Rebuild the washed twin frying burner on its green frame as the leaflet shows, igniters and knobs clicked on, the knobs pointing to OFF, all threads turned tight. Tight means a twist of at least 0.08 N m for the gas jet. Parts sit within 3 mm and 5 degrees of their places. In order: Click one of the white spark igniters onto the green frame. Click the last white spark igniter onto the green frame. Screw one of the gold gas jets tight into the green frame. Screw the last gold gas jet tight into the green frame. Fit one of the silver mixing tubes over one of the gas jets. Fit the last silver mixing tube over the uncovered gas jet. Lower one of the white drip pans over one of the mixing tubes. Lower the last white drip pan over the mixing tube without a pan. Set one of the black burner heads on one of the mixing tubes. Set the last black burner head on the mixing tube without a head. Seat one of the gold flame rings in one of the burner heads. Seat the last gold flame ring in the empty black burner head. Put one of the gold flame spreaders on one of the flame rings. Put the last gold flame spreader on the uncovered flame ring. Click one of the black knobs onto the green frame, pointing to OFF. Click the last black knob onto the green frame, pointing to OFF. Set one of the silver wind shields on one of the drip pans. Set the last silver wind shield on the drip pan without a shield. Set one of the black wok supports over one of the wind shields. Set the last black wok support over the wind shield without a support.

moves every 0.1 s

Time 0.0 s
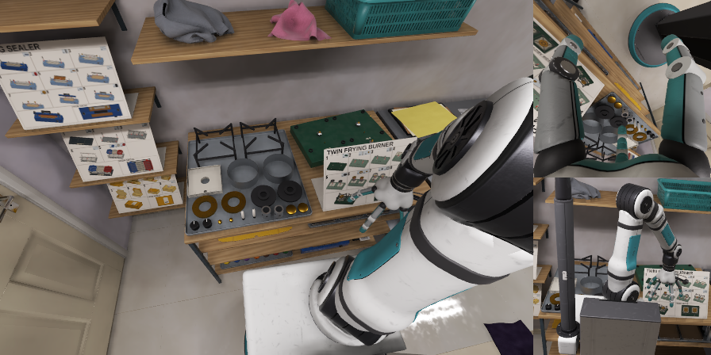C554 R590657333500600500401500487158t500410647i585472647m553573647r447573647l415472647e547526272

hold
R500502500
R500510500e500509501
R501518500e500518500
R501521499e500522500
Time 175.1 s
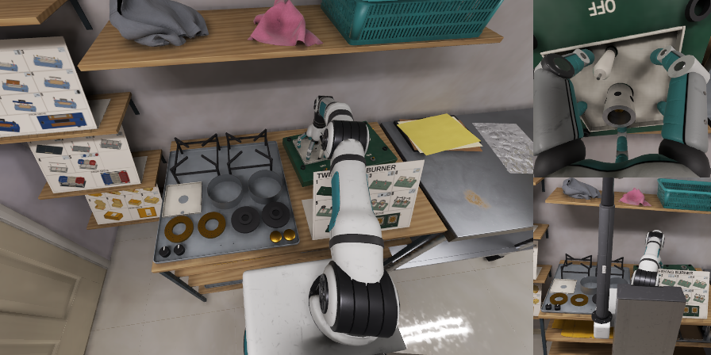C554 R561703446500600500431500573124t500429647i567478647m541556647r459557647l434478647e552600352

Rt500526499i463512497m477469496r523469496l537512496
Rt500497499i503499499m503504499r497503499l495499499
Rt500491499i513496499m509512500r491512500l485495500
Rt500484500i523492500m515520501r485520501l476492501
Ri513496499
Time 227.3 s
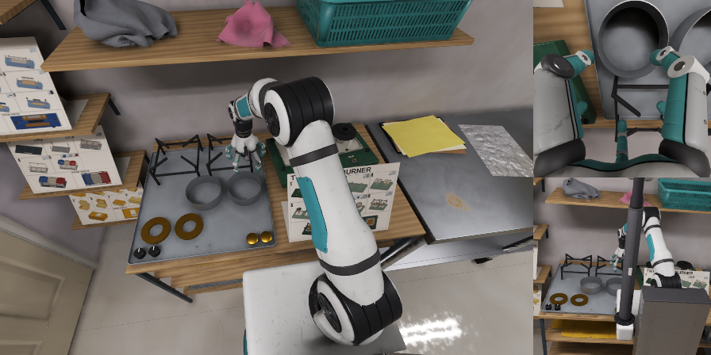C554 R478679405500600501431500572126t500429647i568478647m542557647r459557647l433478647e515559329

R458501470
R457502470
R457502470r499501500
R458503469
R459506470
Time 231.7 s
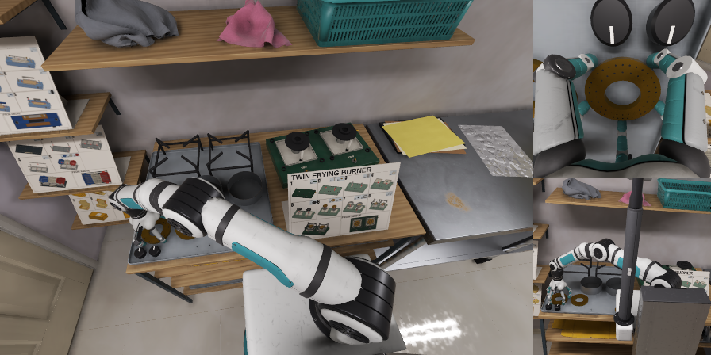C554 R388716344500600500432500573114t500434647i562480647m538552647r461553647l439480647e466599305

Rt500502500i495502500m497496500r503496500l505501500
Rt500503500i495501500m497496500r500499500l505502500
Rt500504500i495501500m497496500r500501500l505502500
Ri501500500m500501500r500501500l505502500
Rt500503500i501500500m500501500l499500500
Rt500504500
Rt500501500i498500500m499498500r501498500l502500500
Rt500508500i487504499m492489499r508489500l513504499
Rt500515498i477507497m486480497r514480498l523507496
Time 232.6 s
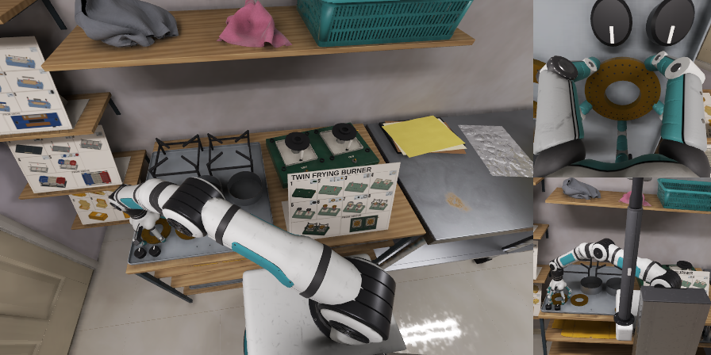C554 R388716344500600500432500573107t500440647i558481646m535549647r462551647l444482647e466599305

Rt500519497i473509495m483477495r517476496l527509494
Ri474509496l526509495
Rl526508495
hold
Rr517479497
R501494499
R502487500
R504477501
R507471503
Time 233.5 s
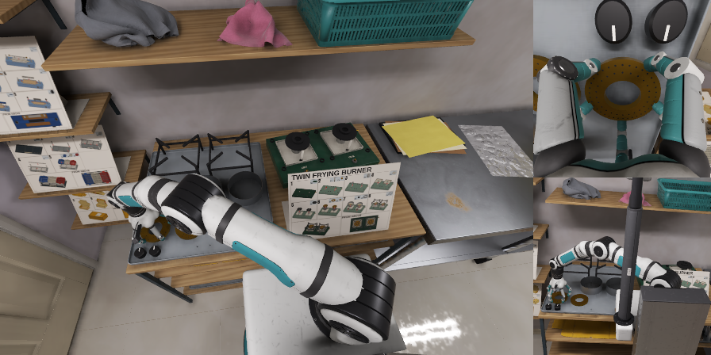C554 R389712344500600500432500573106t500441646i557481646m535549647r463551646l445483646e467595305

R516469509i475510496r518479497l526507495
R529471518
R539475525
R543478527
R543480527
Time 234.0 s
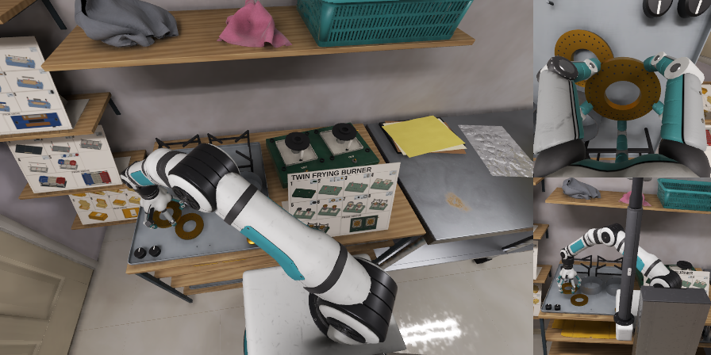C554 R405698355500600500432500573106t500441646i557481646m535549647r463551646l445483646e476577309

R543481527
R543483528
R544484528i476511496
R545484528
R544484528
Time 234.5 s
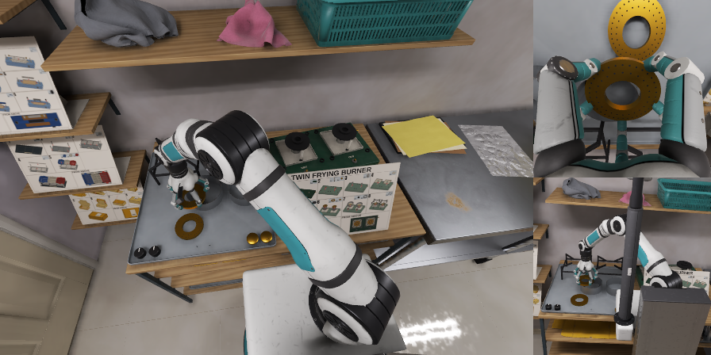C554 R428690371500600500432500573106t500441646i557481646m535549647r463551646l445483646e490565316

R544485528
R544485528
R544485528
R544485528
R544486528
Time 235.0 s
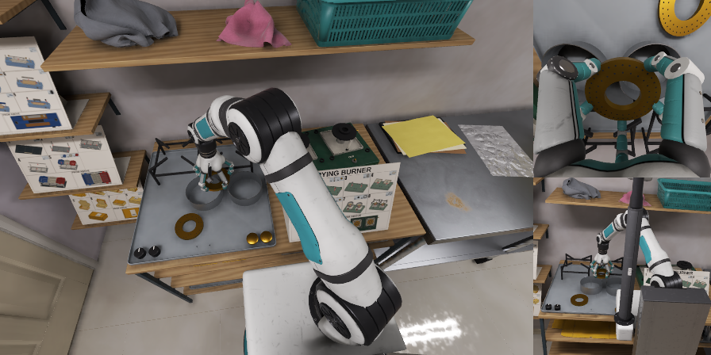C554 R452682387500600500432500573106t500441646i557481646m535549647r463551646l445483646e502559321

R545488528
R545491529
R545493529
R545494529
R546494529
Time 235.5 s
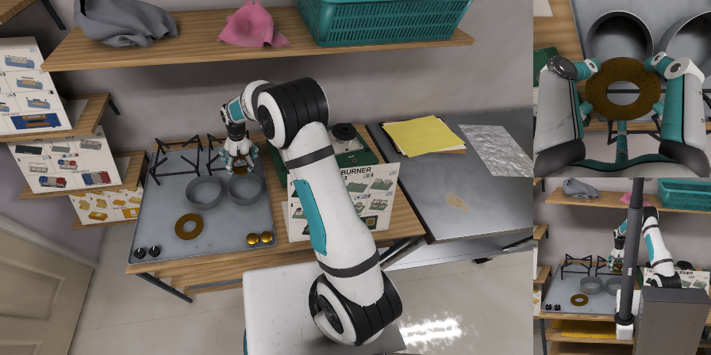C554 R477679404500600500432500573106t500441646i557481646m535549647r463551646l445483646e514558327

R546494529
R545494528t500517498i476512496r519479496l526506495
R545493529
R545494529
R545495529
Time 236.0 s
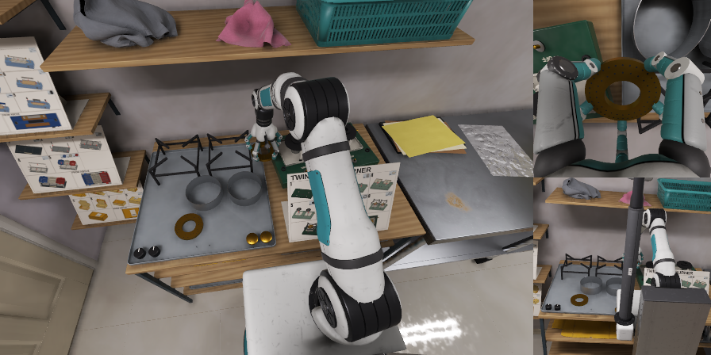C554 R502677420500600500432500573106t500441646i557481646m535549646r463551646l445483646e525562335

R545495529
R546495528
R546496528
R544498528
R542499527
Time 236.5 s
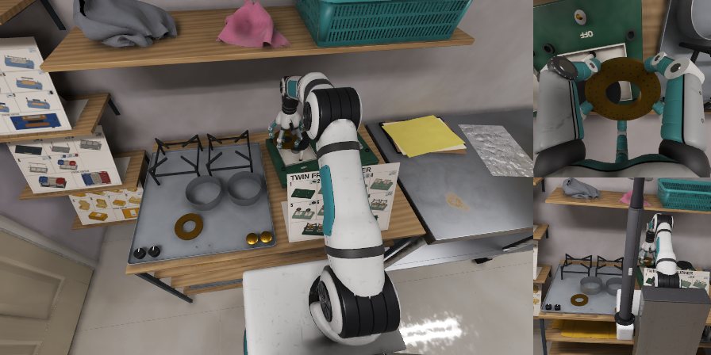C554 R526676437500600500432500573106t500441646i557481646m535549646r463551646l445483646e536572343

R535502522
R526507515
R515510508
R508510504
R503506501
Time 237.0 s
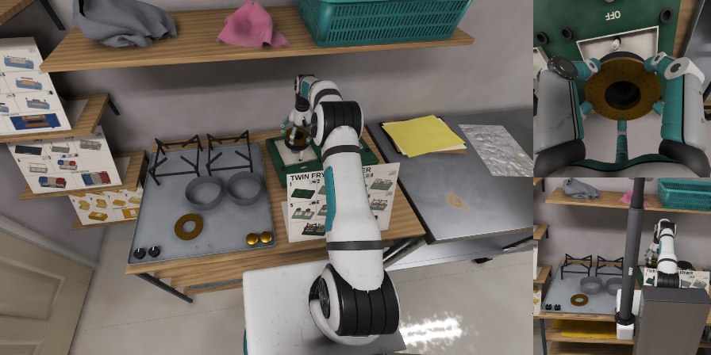C554 R539680445500600500432500573106t500441646i557481646m535549646r463551646l445483646e541583348

hold
hold
R501497499
R501498499
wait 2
R500498499
hold
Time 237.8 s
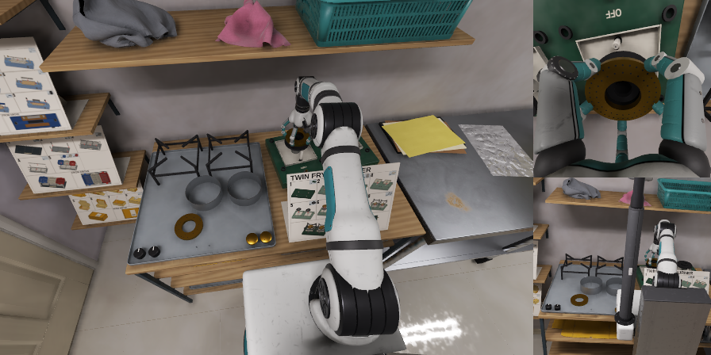C554 R539681445500600500432500573106t500441646i557481646m535549646r463551646l445483646e541584348

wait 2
R501498498i476513496m483478495r520480496
R501499498
R501500498
R501502498
R500502498
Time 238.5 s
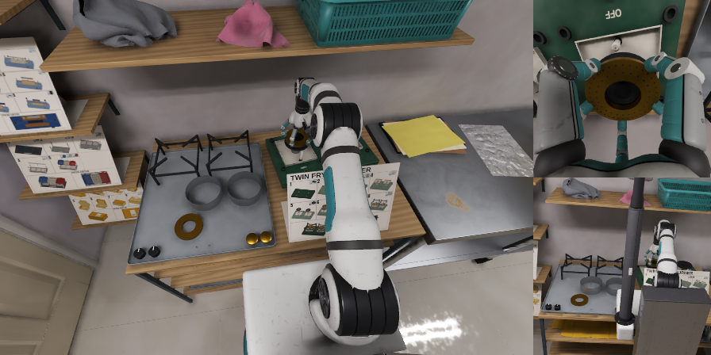C554 R539683445500600500432500573106t500441646i557482646m535549646r463551646l445483646e541584348

R500502498
R501502499
R501503499
R501503499
R500502499
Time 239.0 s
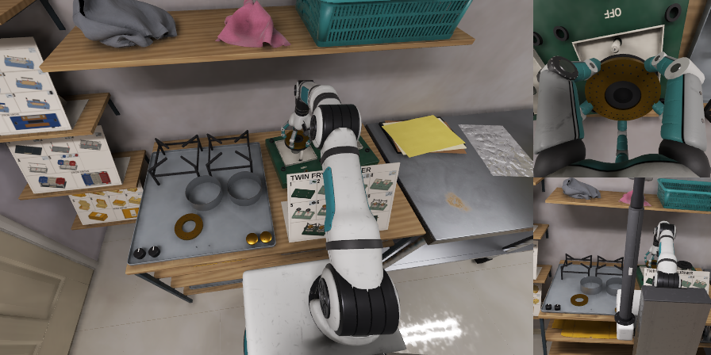C554 R539685445500600500432500573106t500441646i557482646m535549646r463551646l445483646e541585349

R500500499
hold
R501499498
hold
Rt500516498i477511497m484479496r518480497l525506496
Rt500508499i489506499m492490499r509491499l512503499
Rt500499500i500500501m500500501r500500501l500500501
Ri501500500m500501500r500501500l499500500
Rt500499500
R501499499t500499500i501500500m500500499r500500499l500499500
Rt500499500i501500500m501500500r500501500l499499500
Rt500494500i505498500m503503500r497504500l495498500
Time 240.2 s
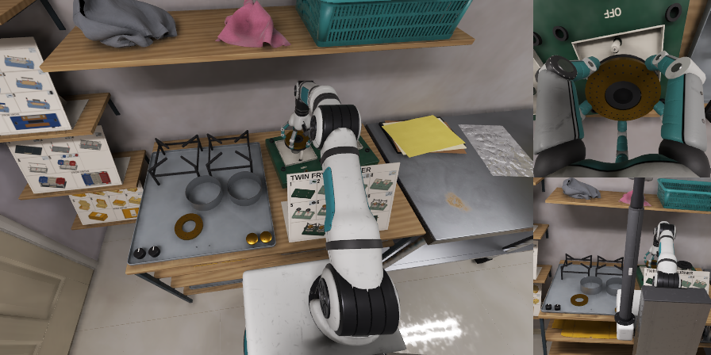C554 R539686445500600500432500573112t500438646i560481647m537551646r461554646l442482647e541586349

Rt500491500i508497500m506507500r495507500l491496500
Rt500493500i506498500m504505500r496505500l492497500
Ri503499500r498502500
Rr501499500
R500493498r501498500
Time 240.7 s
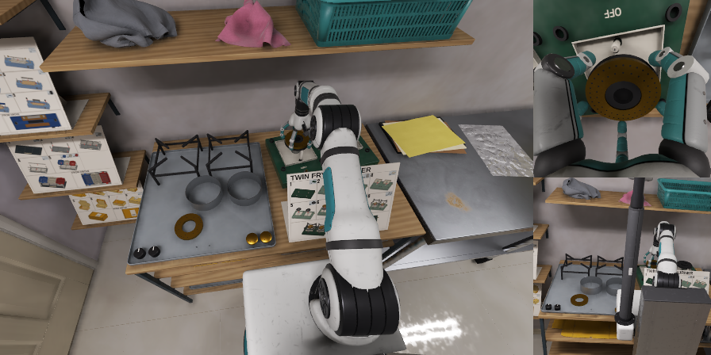C554 R539685445500600500432500573125t500431646i566479647m541556647r458559646l434479647e541586349

R499485498m500499500r502497500l501500500
R495479494t500498500i502499500m501501500r500499500l498499500
R489478489
R479482481500499500500
R468491473r500501500
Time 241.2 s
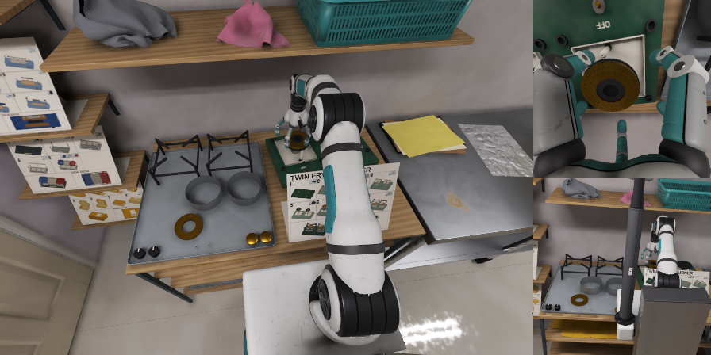C554 R531676438500600500431500572126t500429646i568478647m541557647r458557646l432478647e539575345

R462497468
R460499466
R461500466
R461501466
R461503466499499500500
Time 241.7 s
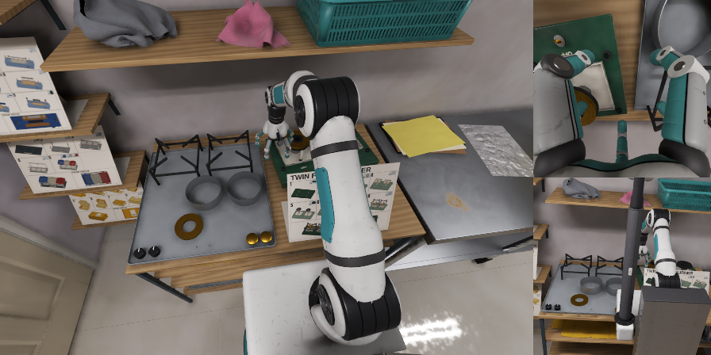C554 R509677421500600500431500572126t500429646i568478647m542557647r458558646l432478647e529562335

R461503466
R462503467500499501500
R462503466
R462504466
R461503467
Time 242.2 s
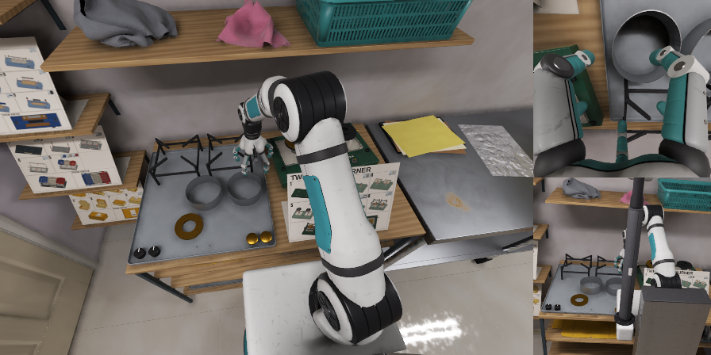C554 R487679402500600500430500572126t500429646i568478647m542557647r458558646l432478647e519555327

R461504467499499500500
R462504467
R462506466
R462508467500499501500
R463510467
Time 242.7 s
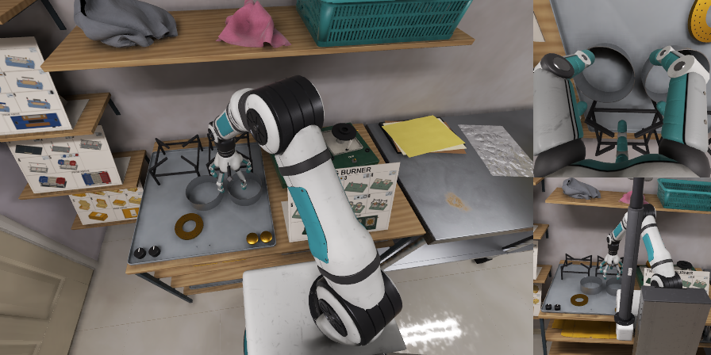C554 R464683384500600500429500570126t500429646i568478647m542557647r458558646l432478647e509554320

R463511467
R463511467
R463511467
R462511467500499501500
R462511467
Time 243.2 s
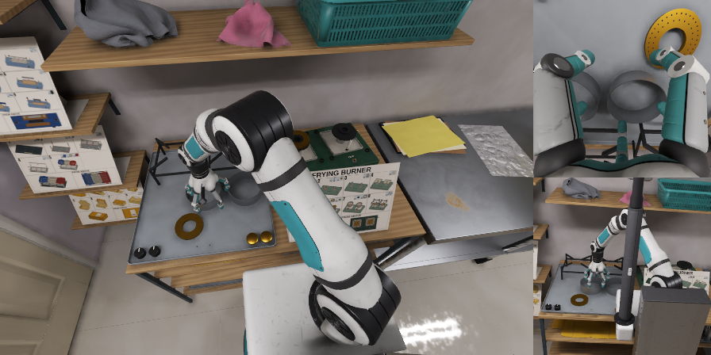C554 R443690366500600500428500570126t500429646i568478647m542557647r458558646l432478647e497557314

R463511467
R463511468
R466514470500499500500
R471518474
R479519481
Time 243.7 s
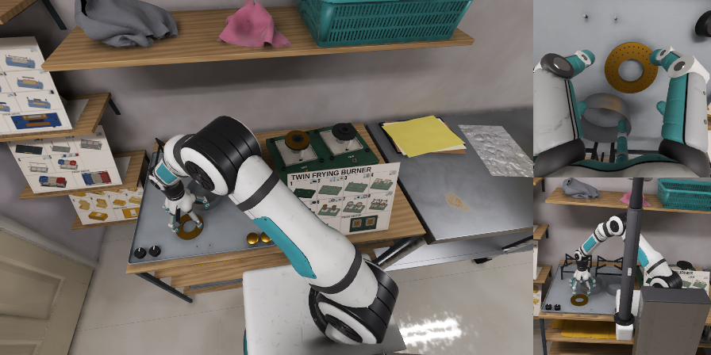C554 R424699351501600500428500569126t500429646i568478647m542557647r458558646l432478647e485564309

R487518488
R494512493
hold
hold
hold
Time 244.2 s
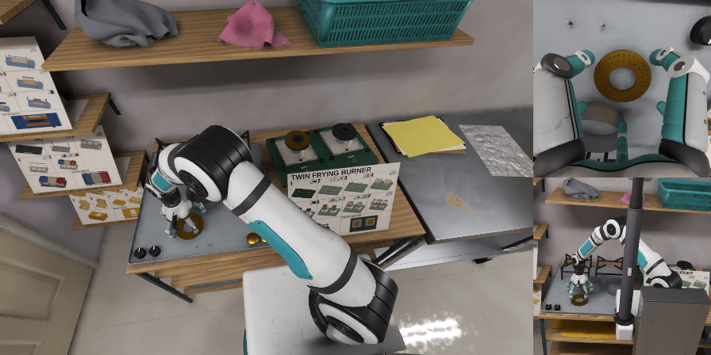C554 R421703349500600500428500569126t500429646i568478647m542557647r458558646l432478647e481568308

R501501499
R501509499
R501517499
R501520500500500501500
R500518500
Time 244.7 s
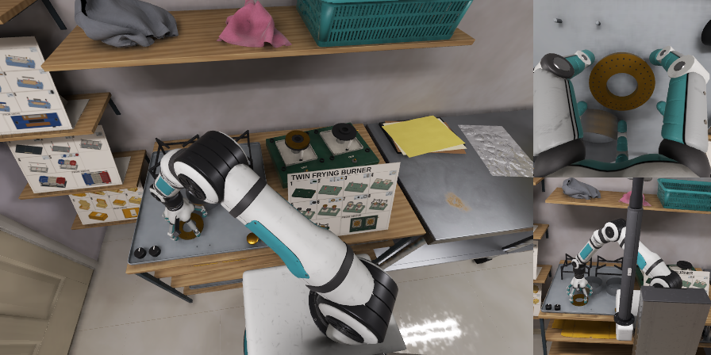C554 R421711349500600500428500569126t500429646i568478647m542557647r458558646l432478647e479573310

R501514499
R501510499t500502500i499500500m499499500r501498500l501500500
R502507499t500506500i496501500m497496500r503495500l504501500
R501504499t500505500
R501502499i496502500m497496500r503495500l504502500
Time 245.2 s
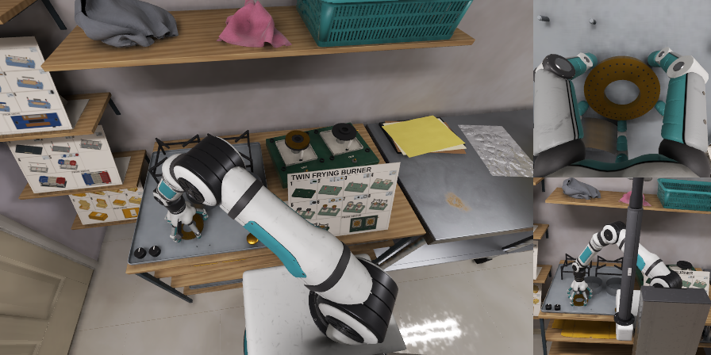C554 R421716349500600500428500569117t500434646i565479647m539554647r461554646l435479647e478577311

Rt500502500i496502500m497496500r503496500l504502500
Ri496502500m497496500r503496500l504502500
Rt500502500i495501500m497496500r503496500l505501500
Rt500503500i495501500m497496500r501500500l505501500
Rt500503500i495501500m497496500l505501500
Rt500499500i495502500m497496500l505502500
Ri501500500m501500500l505502500
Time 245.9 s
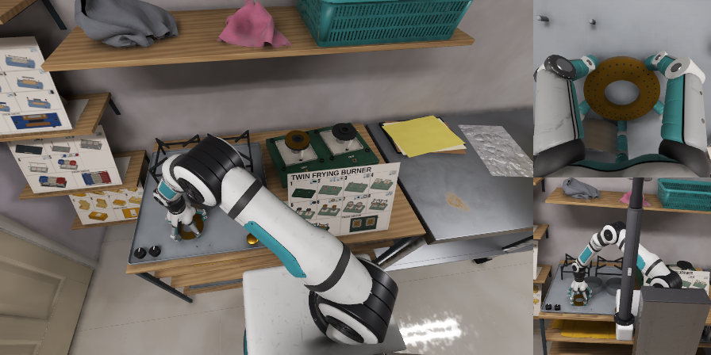C554 R421716349500600500428500569110t500435646i559481647m535549647r463552646l442481647e477577311

Ri501500500r500499500l501500500
Rt500508500i490503499m494491499r506491500l510503499
Rt500516499i479507497m487482497r512482498l519506497
Rt500521498i472509495m482476495r517476496l527509495
hold
Ri474509496m484477495
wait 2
R501491499m485477495
R502483500
